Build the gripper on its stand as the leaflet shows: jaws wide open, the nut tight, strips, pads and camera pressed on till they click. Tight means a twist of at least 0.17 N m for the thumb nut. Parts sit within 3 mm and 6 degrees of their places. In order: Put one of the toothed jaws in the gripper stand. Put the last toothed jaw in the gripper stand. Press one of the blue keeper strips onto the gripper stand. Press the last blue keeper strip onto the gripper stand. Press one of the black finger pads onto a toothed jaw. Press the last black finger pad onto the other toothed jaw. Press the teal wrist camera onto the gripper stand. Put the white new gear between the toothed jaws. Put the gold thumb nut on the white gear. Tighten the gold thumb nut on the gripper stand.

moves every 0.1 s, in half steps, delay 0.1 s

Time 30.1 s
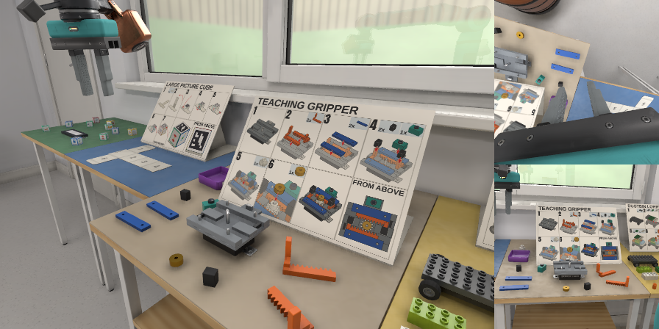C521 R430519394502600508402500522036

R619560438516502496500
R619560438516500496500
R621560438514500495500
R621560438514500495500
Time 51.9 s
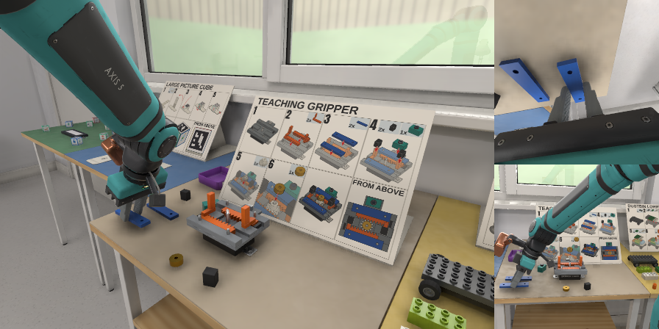C521 R434583393463588529438499421023

R562436466500502500500
R587448452
R608458441500504500500
R620464434
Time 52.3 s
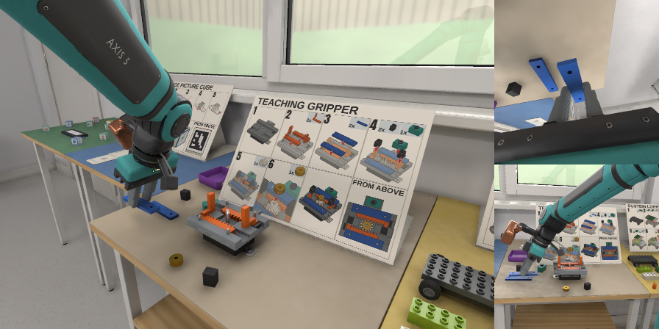C521 R444573388462588529438499422023

R628468429
R630468428500504498500
R630468428
R625470431
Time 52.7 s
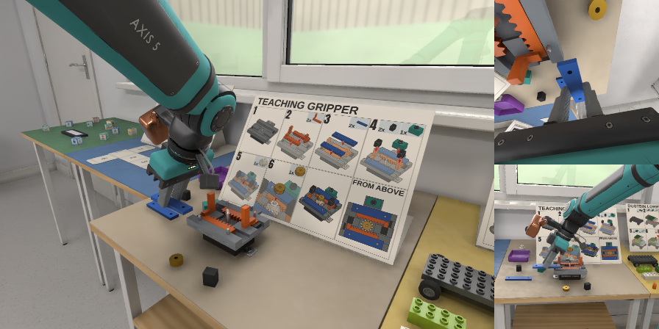C521 R463568377463588530436500423023

R609478439499502498500
R587492452
R558514467498502500500
R534532480
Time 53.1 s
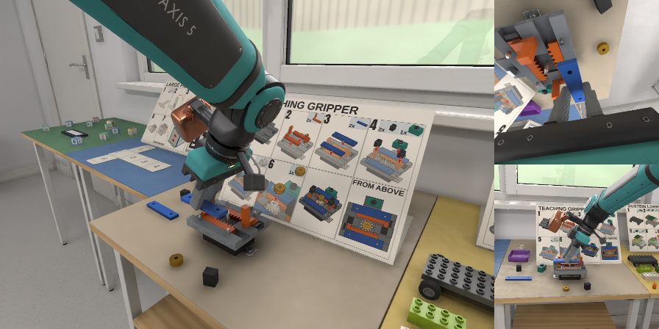C521 R480565368463588531435500424023

R517532490
hold
hold
hold
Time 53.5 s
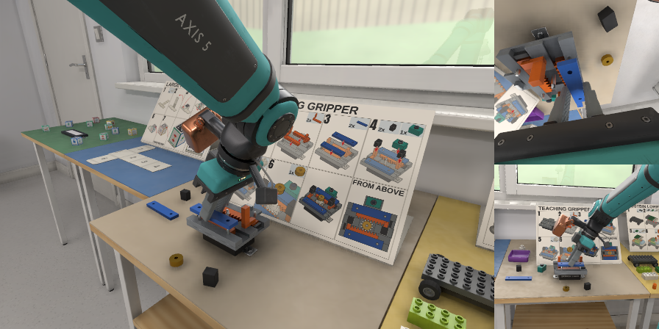C521 R483569367463588531435499424023

hold
R499504498500500498500
R499508498
R499514498
R499514498
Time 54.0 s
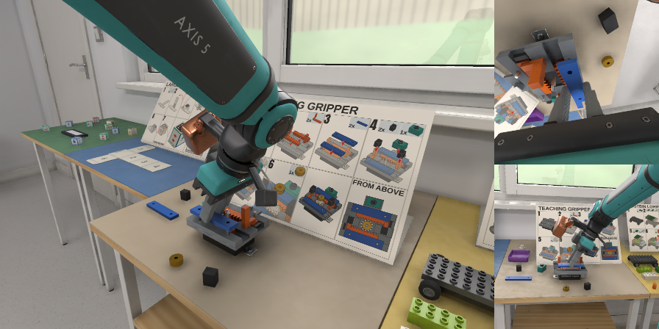C521 R483570366464588531435500424023

R499516498
R499516498
R500518500
R500518500
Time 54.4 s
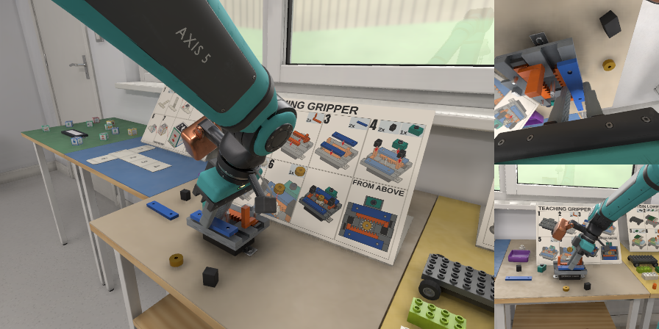C521 R483573366464588531435500424023

R500514500
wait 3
R498502500
R498498500
R498496500
hold
hold
R498496500500500500514
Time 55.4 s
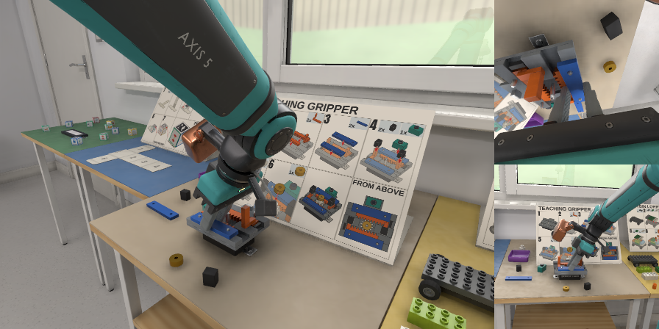C521 R483574366464588530435500424023

R500496500500500500513
hold
hold
R499494498
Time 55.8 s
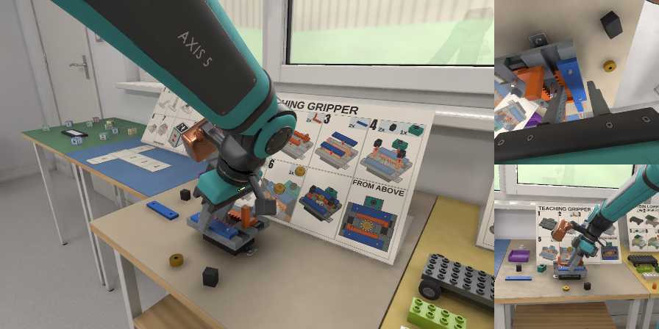C521 R483574366464588530435500424036

R499472498
R496448501
R492432508
R483428518
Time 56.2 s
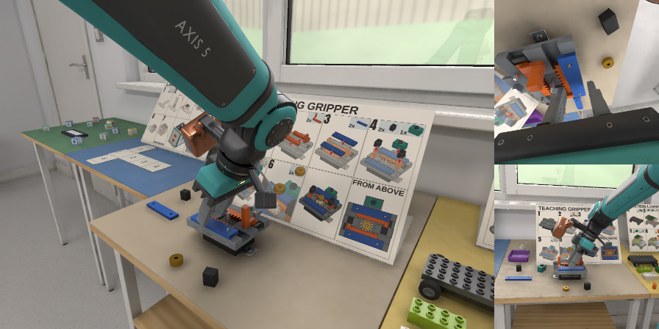C521 R482570367464588530435500424036

R466442535500502500500
R452458552
R435476570
R422488585500502500514
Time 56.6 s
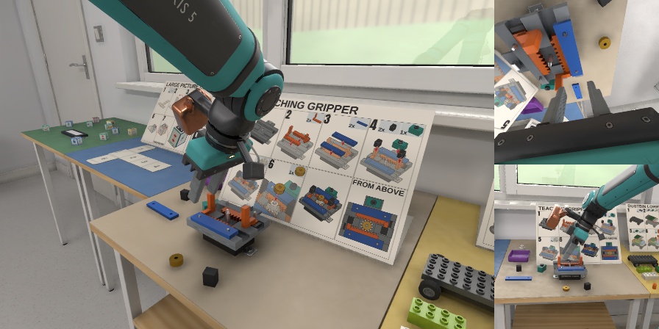C521 R477561372465588530434500425036

R414496596
R411498599502504500500
R412508595
R417520588502504500500
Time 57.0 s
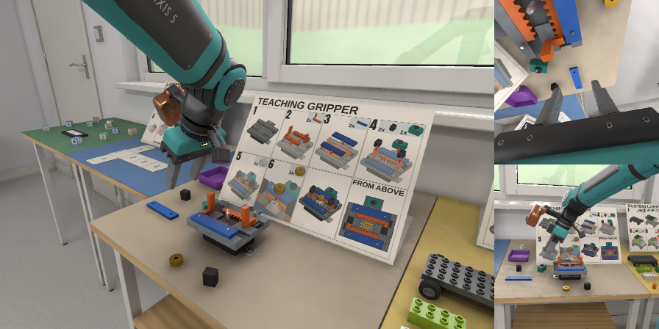C521 R465561387465589530433500425050

R427542576
R438562563
R453572546
R467572531
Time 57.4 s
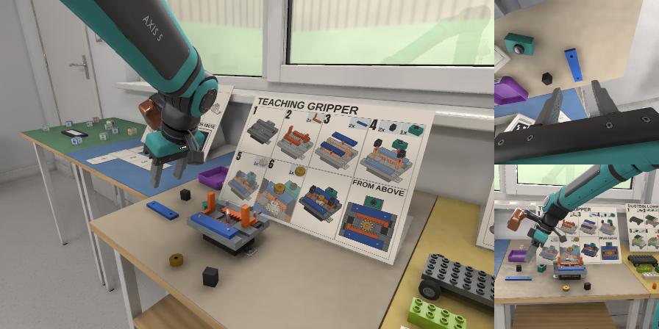C521 R454567399466589531432500426050

R481552518
hold
hold
hold
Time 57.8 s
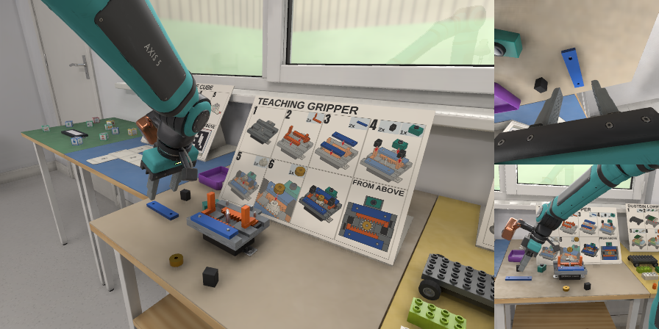C521 R450575402466588531432500426050

hold
R497518503
R492540508
R486558513500502500500
R484562513
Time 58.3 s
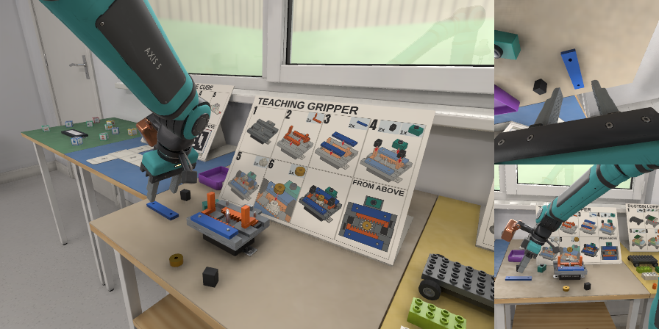C521 R450578403466588531432500426050

R487548509
R492532506
hold
hold
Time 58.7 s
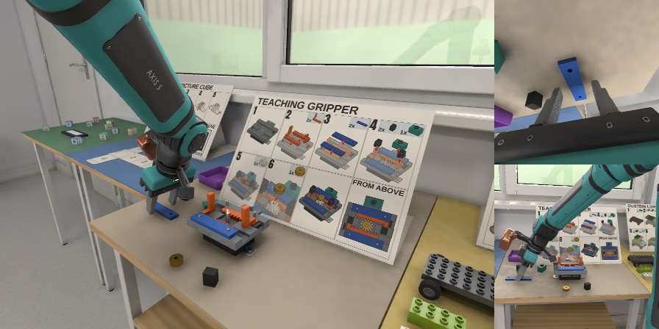C521 R448586405466588532432500427050

hold
hold
R500500498500500500460
R500498498500500500460
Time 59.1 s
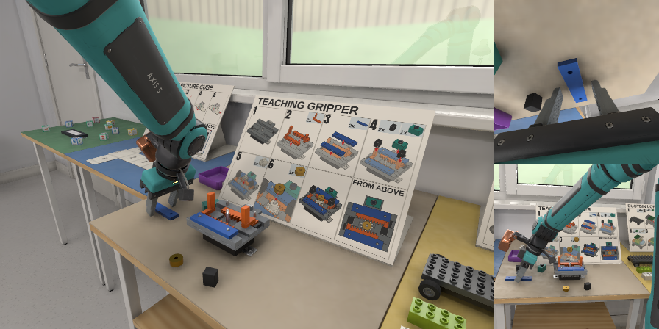C521 R448587405466588532432500427050

R500498498500500500463
hold
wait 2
R499470498
R500440498
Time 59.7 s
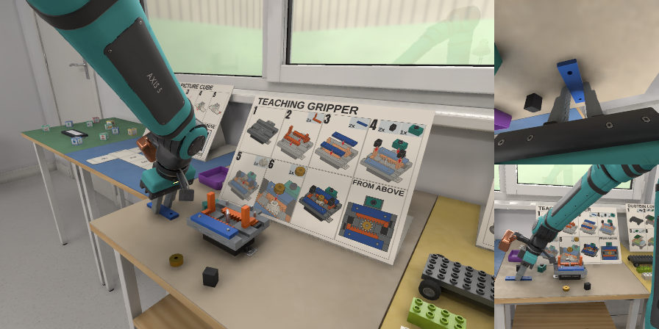C521 R448587405466588532432500427023

R505404495
R515384491
R529384485
R548398475500498500500
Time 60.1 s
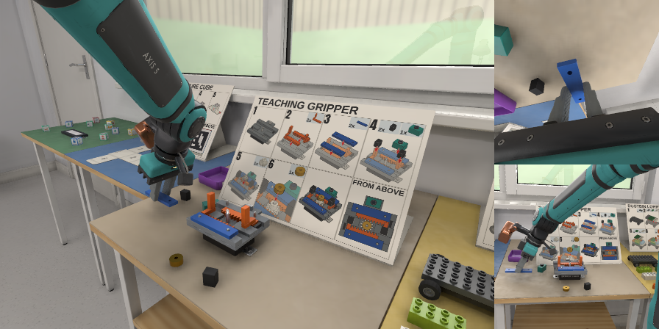C521 R448576404466588532432500427023

R571422465
R591444453
R609464445500498500500
R619480440
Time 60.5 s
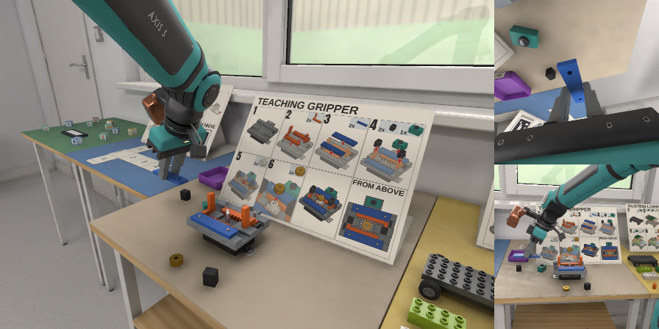C521 R457562400465588532432500426023

R626492435
R626498435498498500500
R624500437
R615504439499496498500
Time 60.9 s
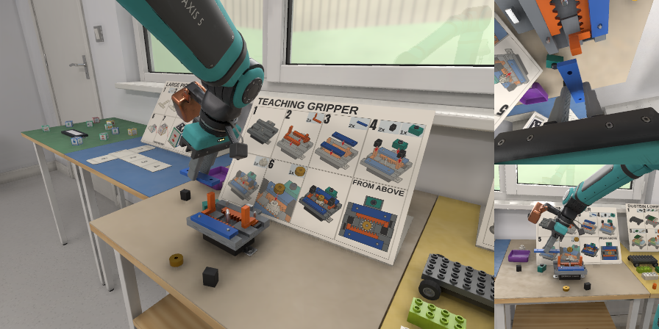C521 R476560391465588532433500426023

R595516450
R572528461
R546546475
R527554484
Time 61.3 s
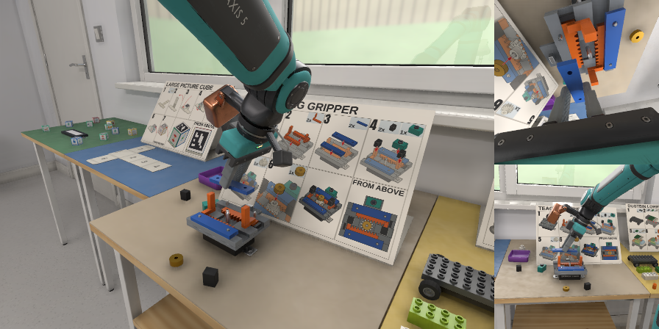C521 R492562382464588531434500425023

R512544493500500500500
R505526497
R500510498
hold
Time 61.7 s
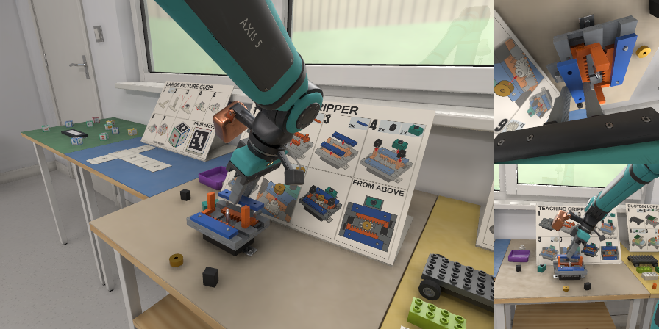C521 R496569381464588530434500425023

hold
hold
R498502500
R500508500
R500512500
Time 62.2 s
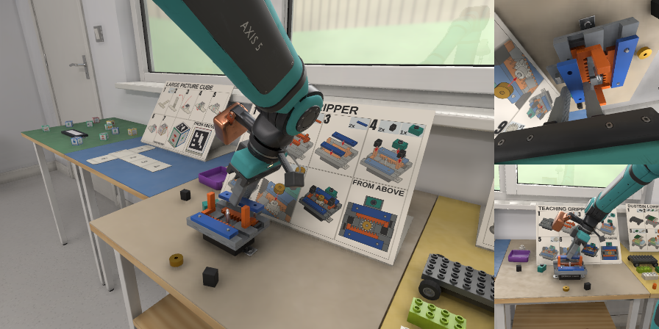C521 R496570381465588531434500425023

R500514498
R499514498
R499516498
R498518500
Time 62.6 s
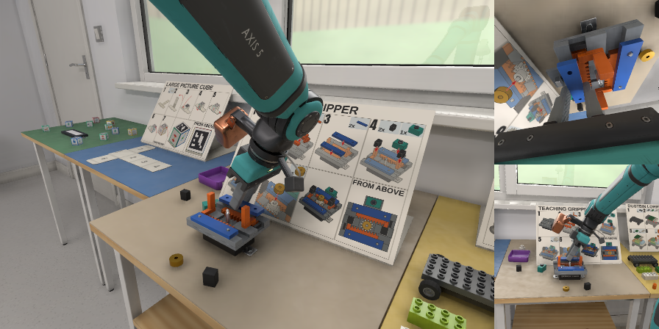C521 R496572381464588531434500425023

R500518500
R498514500
hold
hold
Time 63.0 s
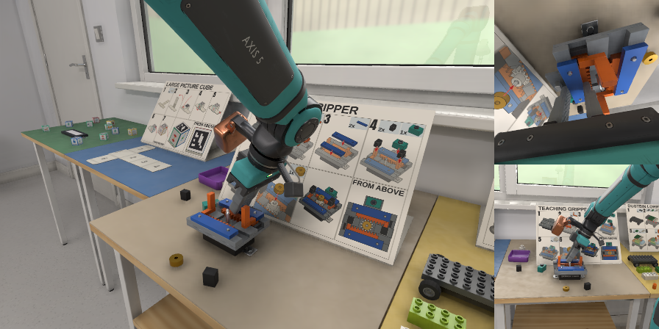C521 R496574381465588531434500425023

hold
R500502498
R500496498
hold
hold
R499494498
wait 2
R500494498500500500514
R500494498500500500513
hold
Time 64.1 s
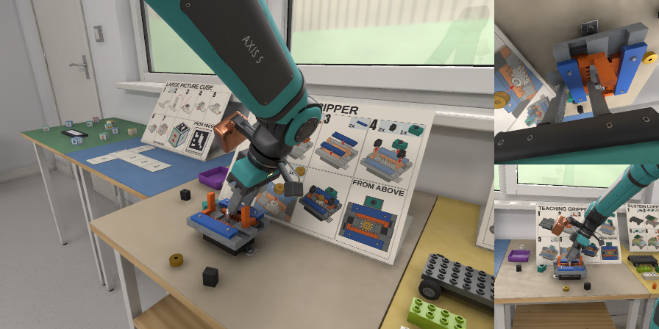C521 R496574381465588531434500425037

hold
R498494500
R498474500
R496448501
R489432510500498498500
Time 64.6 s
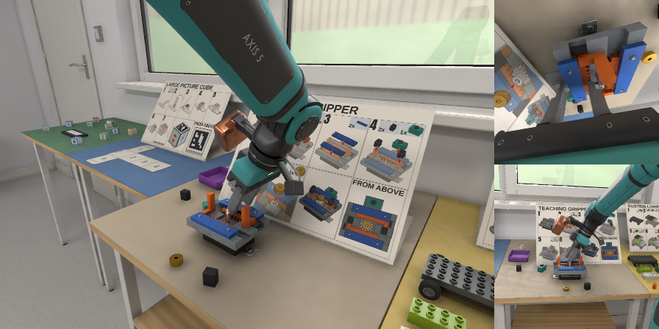C521 R496573381465588530434500425036

R480428520500496498500
R465442539500494500500
R451458555500492500500
R435476576500492502500
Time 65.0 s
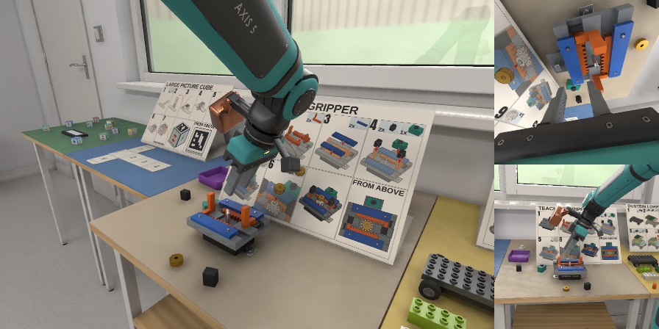C521 R493563383465589530435500424036

R421488591502490500507
R413494599502490500500
R410498603502488500500
R413504599501490502500
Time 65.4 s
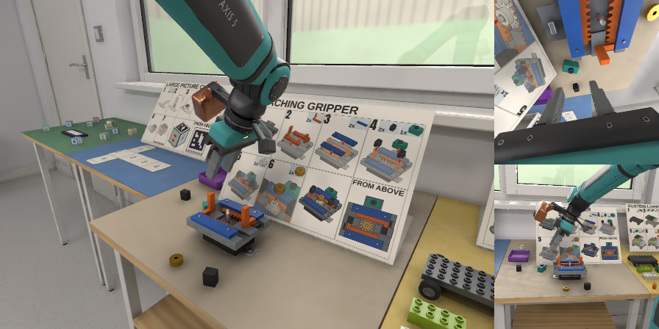C521 R483560396463589528439500421043

R416514592501490502500
R426534578501492502500
R436552564
R451566545502496500500
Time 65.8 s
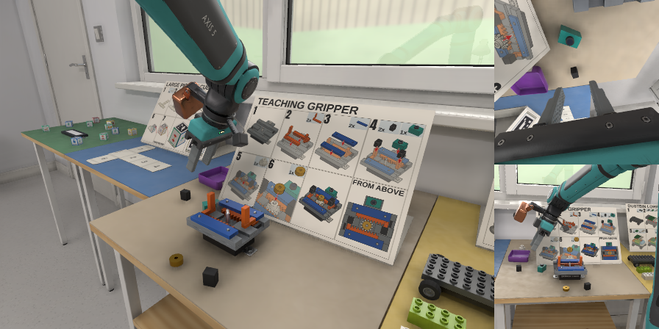C521 R470562411462589526444500417043

R463568530
R478550515
hold
hold
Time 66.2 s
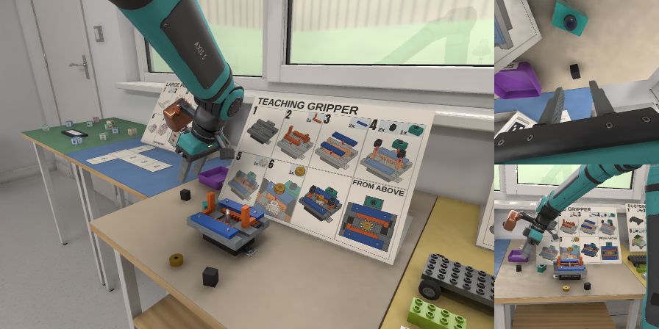C521 R463572418461588526445500416043

R500502498
R500500498
hold
R498502500
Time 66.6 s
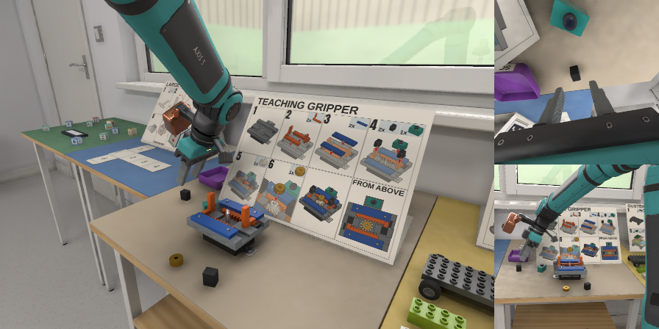C521 R463574418461588526445500416043

R493518502500498500500
R488538505500496500500
R485556509500494502500
R483562510
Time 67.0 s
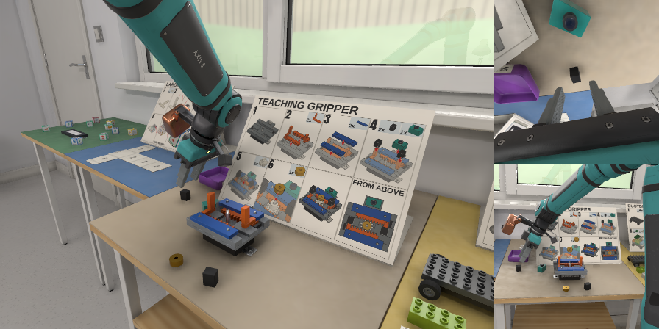C521 R462576418461588526446500416043

R485550509
R488532505500498500500
R494514500
hold
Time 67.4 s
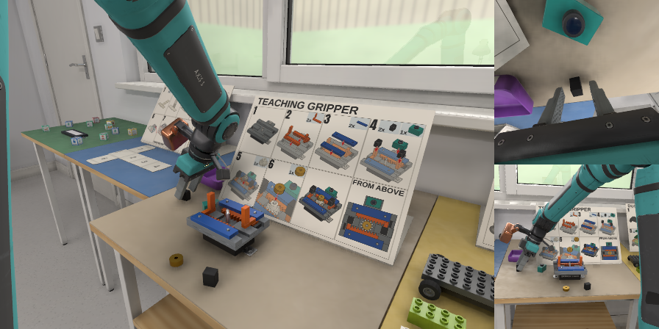C521 R460585420459588524448500415043

hold
hold
R500498500500500500460
R500498500500500500460
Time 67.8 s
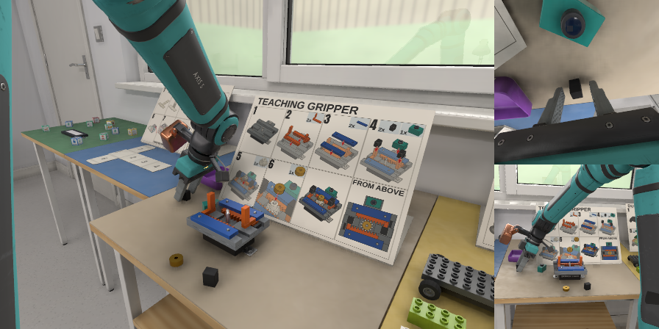C521 R459586420460588524448500415043

R500498500500500500472
hold
hold
hold
R500468498497508497500
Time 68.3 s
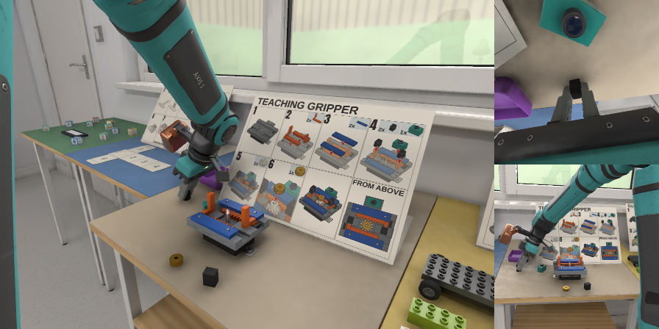C521 R459586420460588524448500415016

R502436499495518497500
R505400495491532496500
R511384488491540496500
R518390480491546496500
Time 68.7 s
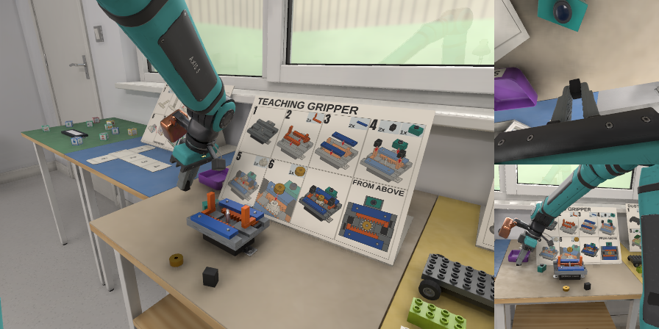C521 R460577420463590525440498420016

R524404471493550496500
R531428460494552499500
R537448452498552500500
R541466444500552498500
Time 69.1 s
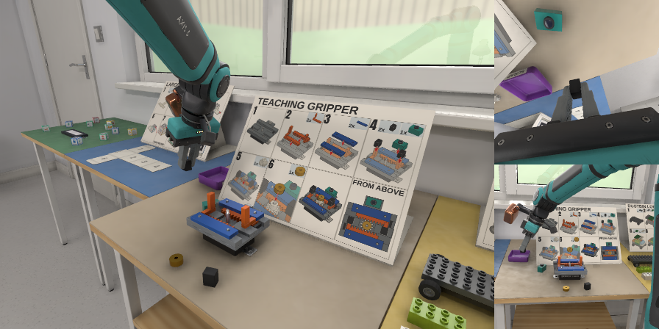C521 R463562416472591530421496439016

R545478439502552499500
R545488437505552497500
R547490436505550495500
R547492436506550493500
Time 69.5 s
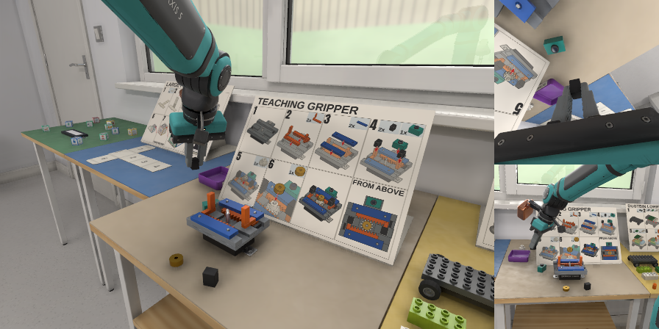C521 R470559407482591538407496464016

R548492434504550493500
R548492434504552493500
R548492434502552492500
R548492434502552492500
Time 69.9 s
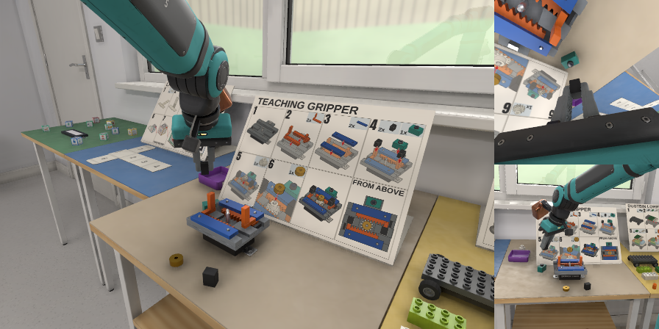C521 R478558397496590543400500490016

R550492434502552492500
R548492432501552494500
R549492430501552494500
R549492428501552496500
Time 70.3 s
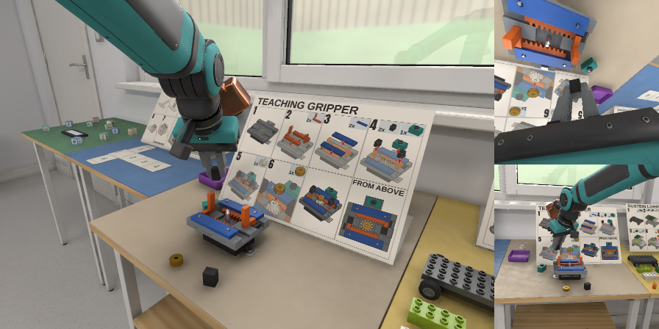C521 R485557387511590543402503519016

R549492428502552499500
R550492426504552501500
R548494428504552501500
R544494433504546501500
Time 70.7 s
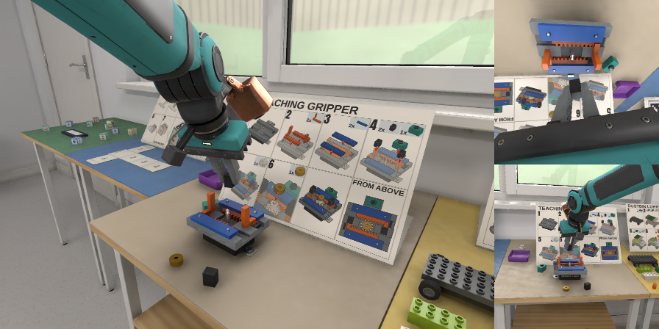C521 R493557376523589540411502545016

R538502442504540501500
R527516457503530503500
R518530471501520502500
R508528485
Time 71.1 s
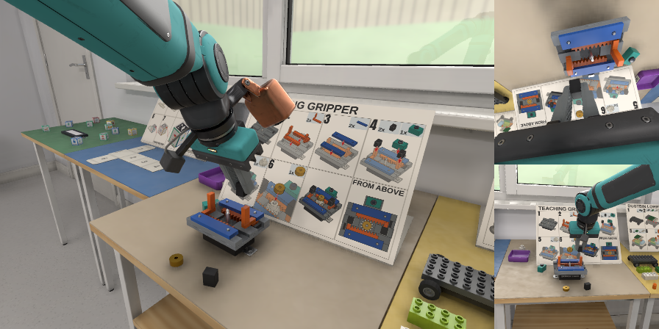C521 R499557367529588537422500563016

hold
hold
R499500498
hold
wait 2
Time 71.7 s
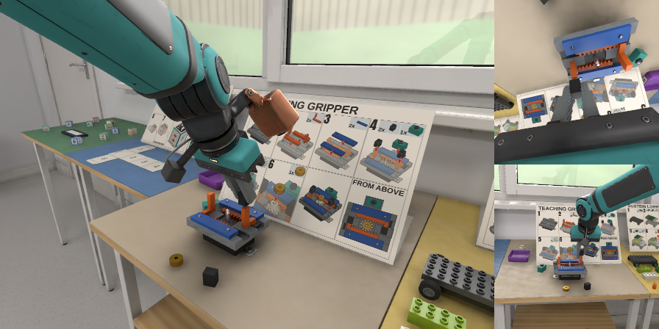C521 R499561366530589535424500565016

R500502498
R500508498
R500512498500500498500
R500512498
R500512498
